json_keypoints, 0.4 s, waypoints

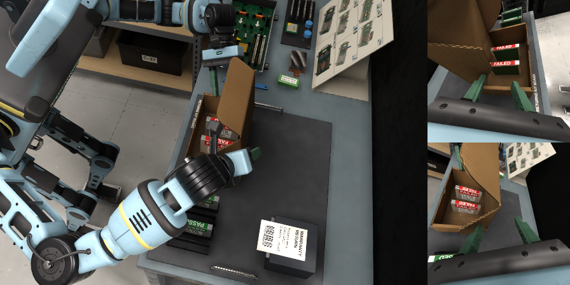R 648 -102 210, 30 70 -65, 82 16 56, 68. L 564 148 123, 30 -72 -62, -89 2 -46, 55. Base. Camera 639 -531 942, -7 52 -85, 97 23 6
{"right": {"points": [611.8, -186.3, 287.8, 612.3, -109.5, 185.7, 684.1, -95.3, 234.6]}, "left": {"points": [527.8, 234.3, 197.9, 530.9, 148.3, 106.3, 597.6, 146.9, 140.6]}, "base": [0.0, 0.0, 0.000]}

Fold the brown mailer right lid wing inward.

{"right": {"points": [596.8, -157.4, 279.7, 595.5, -81.3, 176.9, 659.6, -56.5, 232.3]}, "left": {"points": [528.5, 233.8, 194.0, 531.4, 148.5, 101.5, 599.0, 146.9, 136.4]}, "base": [-0.1, -0.1, 0.000]}
